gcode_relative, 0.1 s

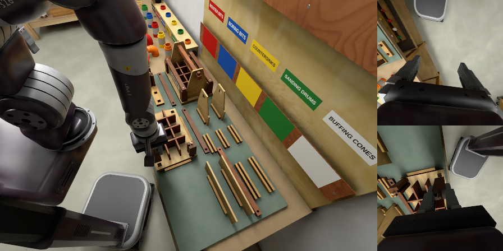R 104 -366 135, 1 1 -100, -48 88 0, 27. L 375 173 301, 0 0 -100, 0 100 0, 94. Base. Camera -134 -513 679, 55 7 -83, 13 -99 0

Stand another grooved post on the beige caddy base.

T1 G91 G1 X-1.2 Y-0.3 Z-4.9 A0.0 B0.0 C0.1 S16.3
